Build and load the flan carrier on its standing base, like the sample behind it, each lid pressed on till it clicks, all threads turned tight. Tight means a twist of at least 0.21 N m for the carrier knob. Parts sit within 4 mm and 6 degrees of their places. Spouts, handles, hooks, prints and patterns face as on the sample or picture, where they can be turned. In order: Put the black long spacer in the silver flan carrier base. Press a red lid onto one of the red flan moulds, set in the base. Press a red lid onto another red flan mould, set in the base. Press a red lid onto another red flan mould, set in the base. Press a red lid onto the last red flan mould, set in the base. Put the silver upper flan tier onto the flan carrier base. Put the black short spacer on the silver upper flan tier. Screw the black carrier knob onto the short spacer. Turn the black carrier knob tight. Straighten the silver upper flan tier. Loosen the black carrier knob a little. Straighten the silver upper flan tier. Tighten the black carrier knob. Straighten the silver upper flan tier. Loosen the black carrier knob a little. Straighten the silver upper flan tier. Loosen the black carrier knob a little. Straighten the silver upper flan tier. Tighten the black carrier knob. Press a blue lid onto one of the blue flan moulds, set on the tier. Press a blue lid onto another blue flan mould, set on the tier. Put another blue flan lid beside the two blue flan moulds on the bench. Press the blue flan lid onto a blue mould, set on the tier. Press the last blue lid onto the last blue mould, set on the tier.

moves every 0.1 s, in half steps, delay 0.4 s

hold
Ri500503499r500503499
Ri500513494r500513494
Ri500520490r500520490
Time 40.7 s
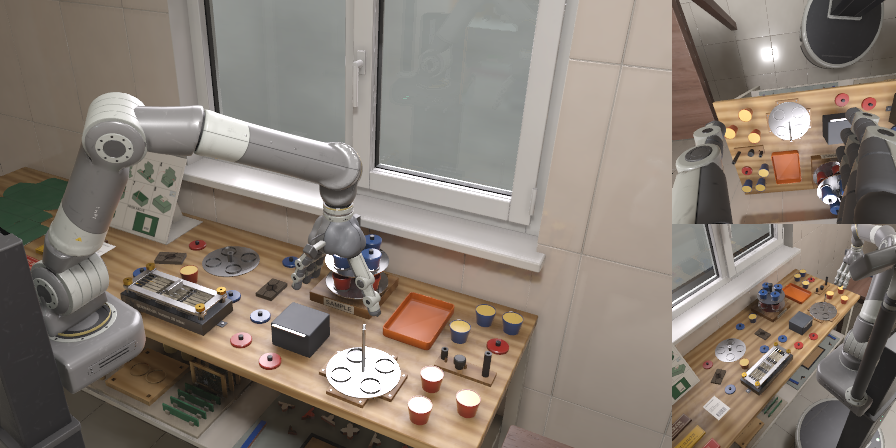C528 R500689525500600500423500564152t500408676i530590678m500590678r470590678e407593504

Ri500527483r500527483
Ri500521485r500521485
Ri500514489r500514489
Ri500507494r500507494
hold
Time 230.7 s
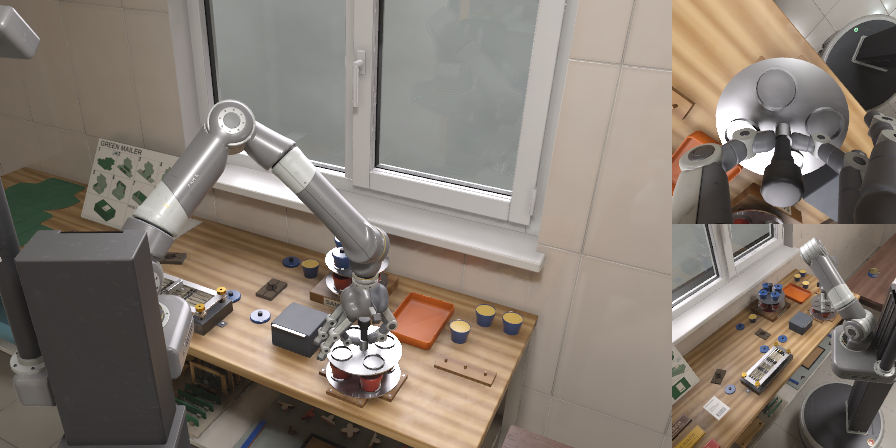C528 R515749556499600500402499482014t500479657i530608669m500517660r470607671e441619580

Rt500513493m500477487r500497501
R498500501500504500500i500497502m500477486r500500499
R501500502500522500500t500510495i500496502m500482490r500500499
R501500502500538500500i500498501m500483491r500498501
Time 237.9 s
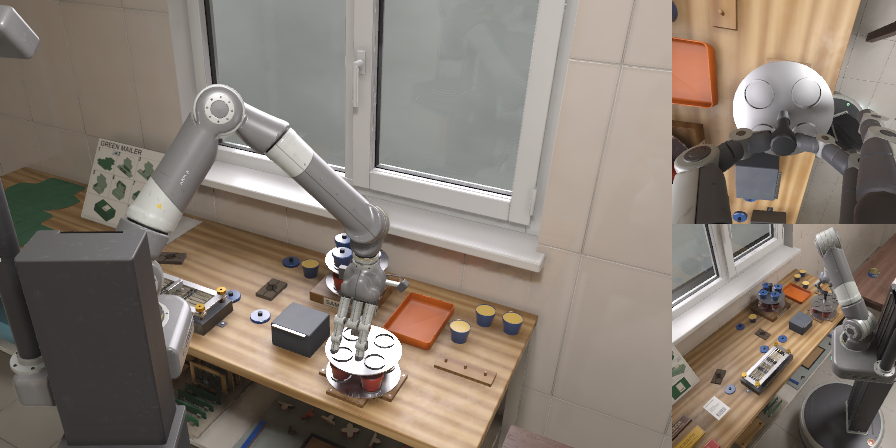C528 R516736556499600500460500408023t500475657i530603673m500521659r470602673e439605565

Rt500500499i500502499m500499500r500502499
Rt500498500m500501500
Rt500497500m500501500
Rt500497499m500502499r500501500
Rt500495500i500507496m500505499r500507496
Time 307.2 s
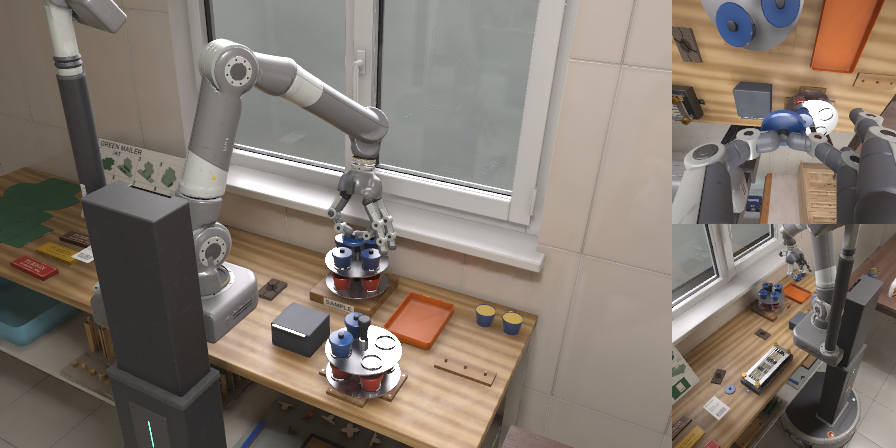C528 R512700602487597477587500450006t500483657i530594676m500513660r470595676e445585576

R561498504502538499500
R560498502500538497500
R560496502499536498500
R561496504500536500500
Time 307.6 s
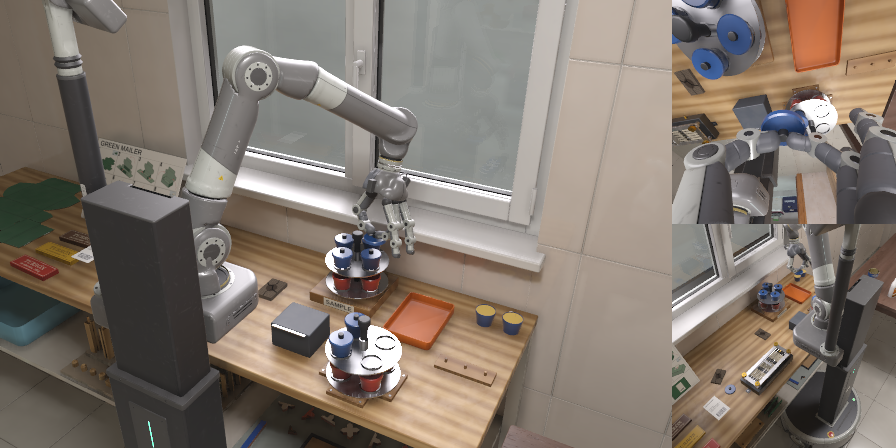C528 R526700602481596481569500428006t500483657i530594676m500513660r470595676e456590582

R561498504502536499500
R561498504502538499500
R560498502500538500500
R561498504500536500500
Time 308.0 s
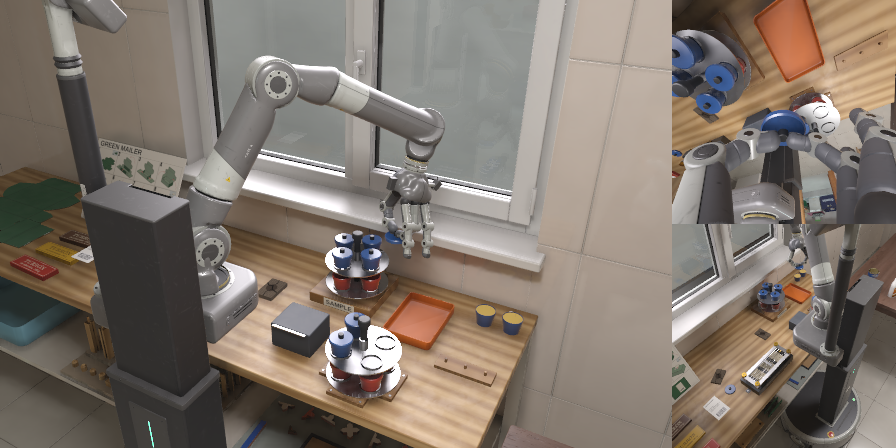C528 R539699602477596487546499411006t500483657i530594676m500513660r470595676e467596586

R561498504502536499500
R560498502500538497500
R560498502499538498500
R561500504500536500500
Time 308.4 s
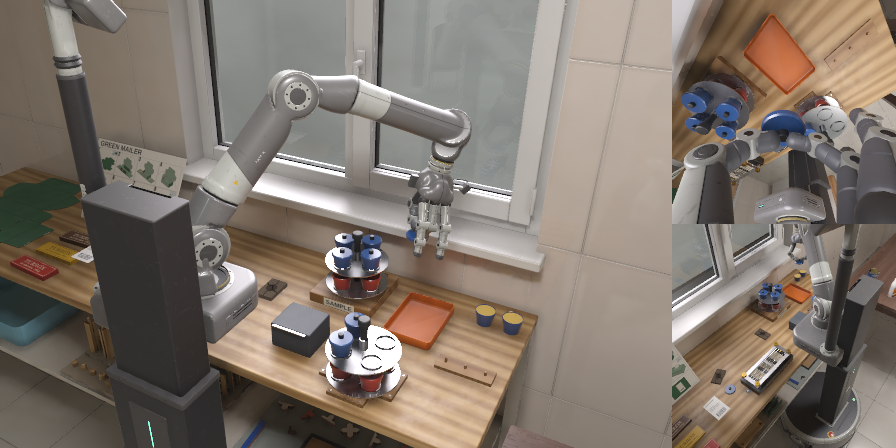C528 R553698603474596495518500402006t500483657i530594676m500513660r470595676e478605589

R561502504502536499500
R560504502502538499500
R558506503502538499500
R560512502502536499500
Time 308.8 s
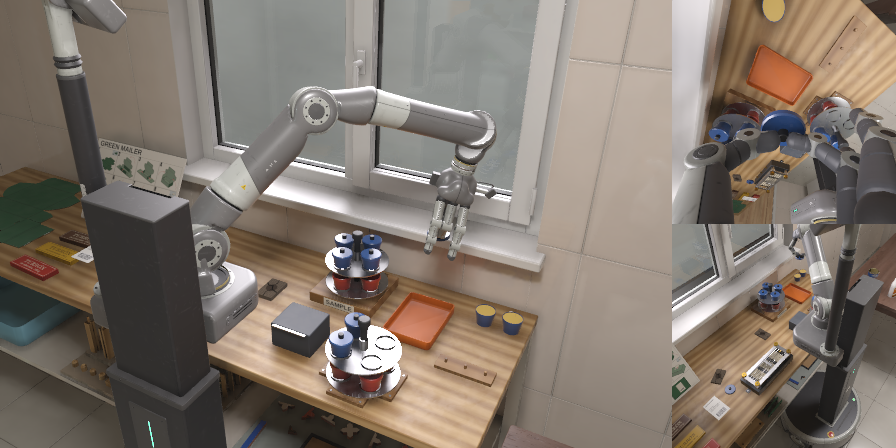C528 R566698604473596502490499401006t500483657i530594676m500513660r470595676e488614589

R556516503502534499500
R533512502500522497500
hold
Rt500509495m500483490r500499500
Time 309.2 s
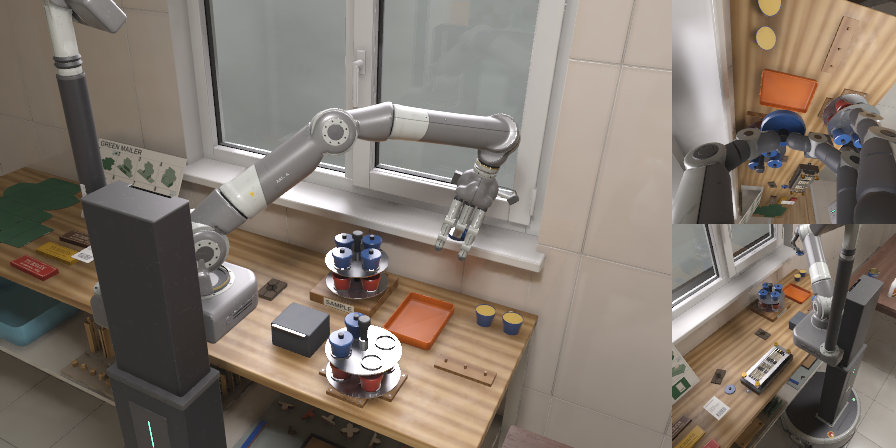C528 R579699605475596509462499407006t500483657i530594676m500513660r470595676e499627587

Rt500506497i500499500m500489493
R506502501500502500500t500504498m500491495
R524512503500516500500
R543526502500530500500i500501500
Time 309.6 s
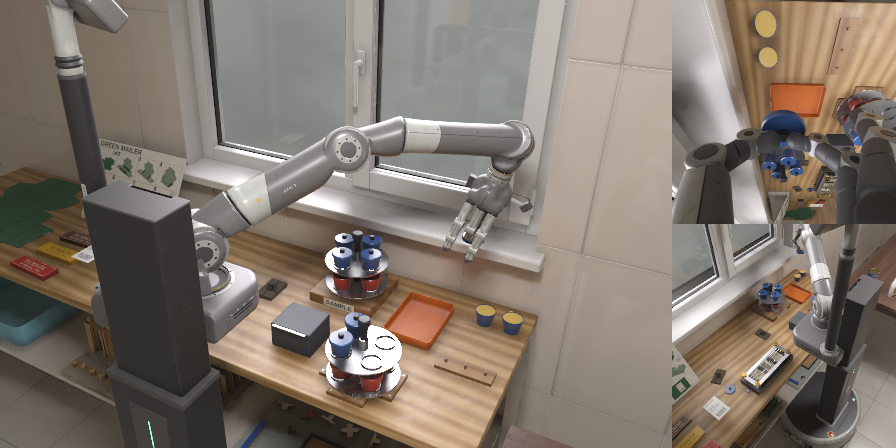C528 R587701605478597513447500415006t500483657i530594676m500513660r470595676e504635585

R549538500500536500500t500505497m500490494r500501500
R546544502500538500500t500507497m500488493
R538546503502538499500t500508496m500486492
R533550502502536499500t500509496m500485491
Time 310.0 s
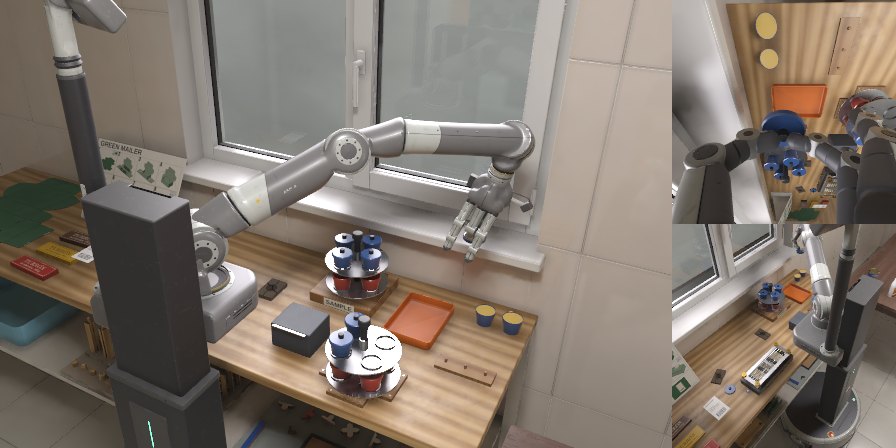C528 R589702606479597515443500418007t500483658i530593677m500513660r470594677e506637584

R528554502502538499500t500510495m500483490
R523556501502538499500t500511494m500481488
R516558501500538497500
R510558500499536498500
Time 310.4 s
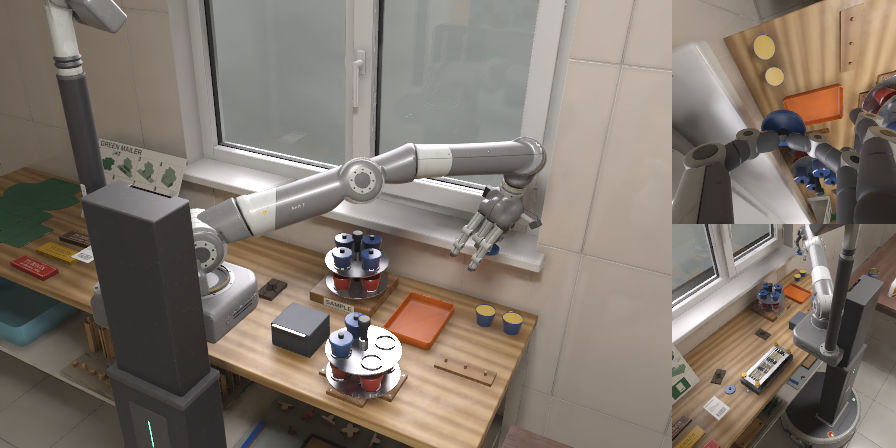C528 R599711606483597520422499437007t500483658i530594677m500513660r470595676e513653579

R506554501499534498500
R504554499500530500500
R501562502500520500500
R500572500
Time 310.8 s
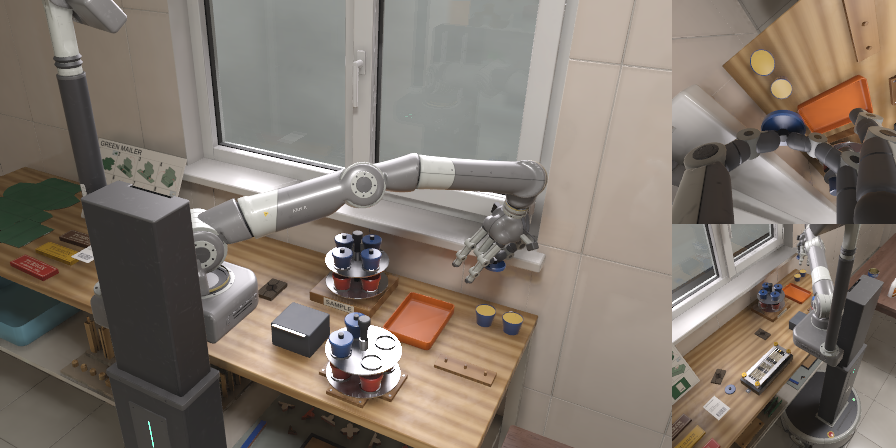C528 R604724606489596524408499461006t500483658i530594677m500513660r470595676e513653580

R500560500
R499540498500500497500
R500518500
Rt500509495m500483490
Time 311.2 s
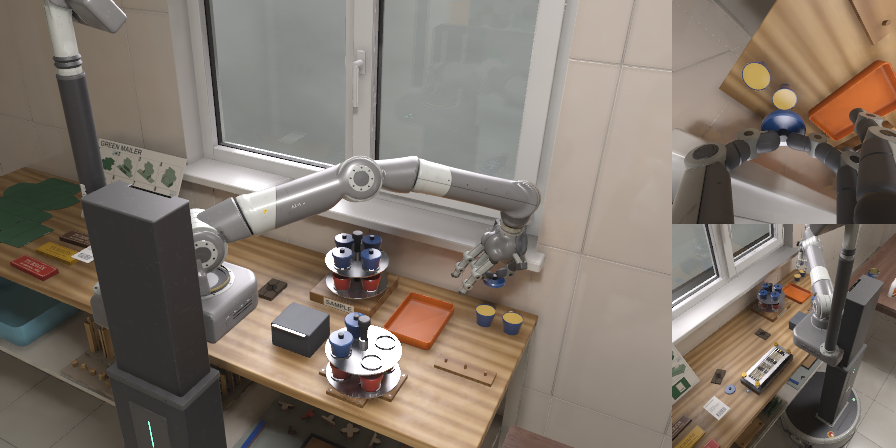C528 R605737606494596526402499482006t500483658i530594677m500513660r470595677e512653584

Rt500506497i500499500m500488493r500499500
Rt500504498m500491495
hold
Ri500501500
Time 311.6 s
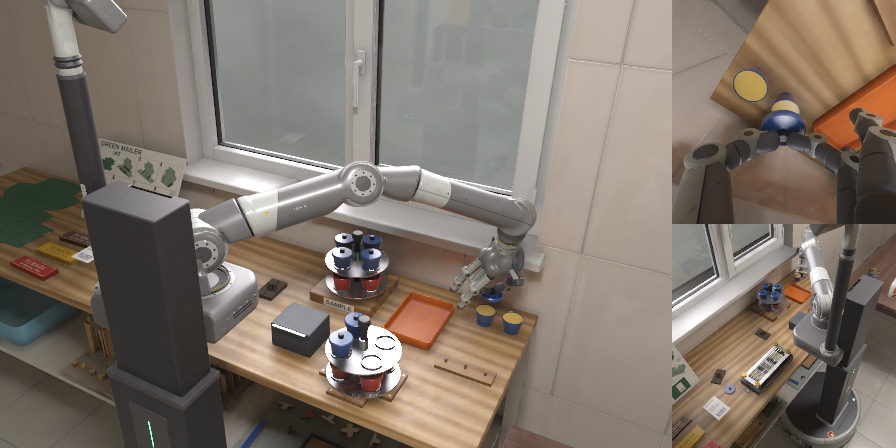C528 R605747606495596526402500483006t500483658i530594677m500513660r470595677e512656584

R498508504500498500500
R494524512500494500500
R491542519500490500500
R490556521498488501500
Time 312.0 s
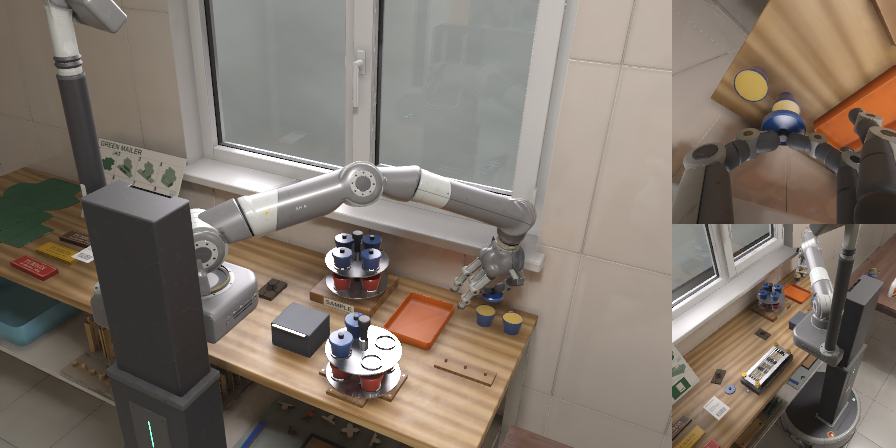C528 R605746606495596526402500483007t500483658i530593677m500513660r470594677e512656584

R491556516499490498500
R496542508
R498526501500498500500t500506497m500490494r500501500
R500520500t500505498m500491495
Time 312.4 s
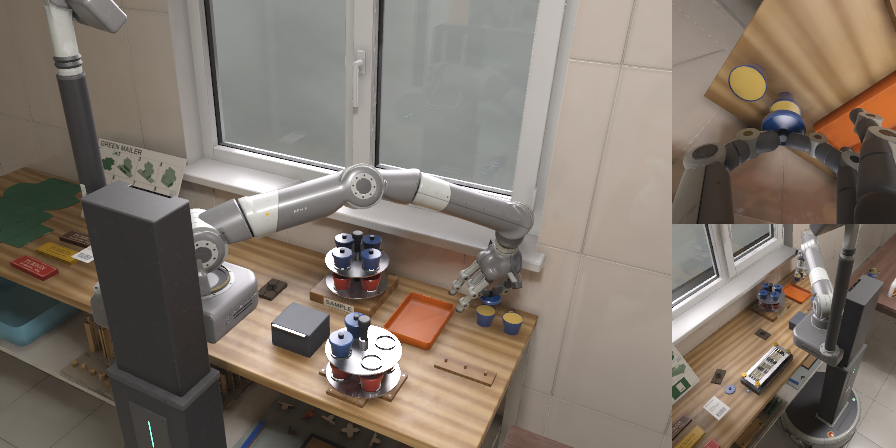C528 R604751609494596526402500478007t500482658i530594677m500513660r470594677e513659585

R502516499
R500504500
Rt500506497m500489494
Rt500507497m500487493
